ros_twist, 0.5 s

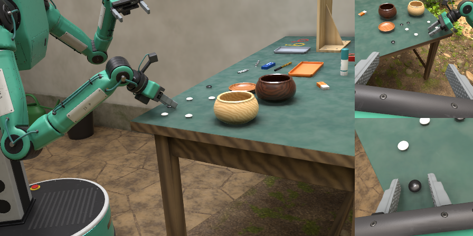R 595 -315 18, 65 37 -66, 49 -87 -1, 46. L 502 114 265, 39 -81 -43, -92 -37 -14, 110. Camera 572 -1566 425, 3 94 -35, 99 -7 -10

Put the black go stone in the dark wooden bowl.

right_twist: {linear: {x: 0.002, y: 0.001, z: -0.002}, angular: {x: 0.00, y: 0.00, z: 0.00}}
right_gripper: {position: 0.006}
left_twist: {linear: {x: 0.000, y: 0.000, z: 0.000}, angular: {x: 0.00, y: 0.00, z: 0.00}}
left_gripper: {position: 0.110}
